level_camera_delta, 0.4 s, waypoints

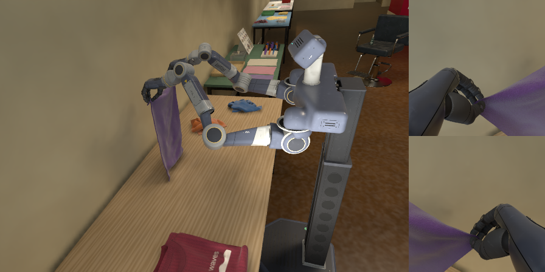R -212 476 1340, -40 91 12, -87 -41 28, 0, tips 16 43 122, 21 58 126, 4 56 125, -12 51 122, -28 53 109. L -288 476 1099, -39 91 12, 87 41 -27, 1, tips 18 -42 122, 21 -58 126, 4 -57 125, -13 -51 121, -28 -53 109. Base. Camera 1801, -5 54 84, 100 9 0

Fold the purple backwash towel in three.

R541535486499499495501t501514494i500489496m501495497l500500500 L541535487499500495499t499487494i499512496m500504498l500500500
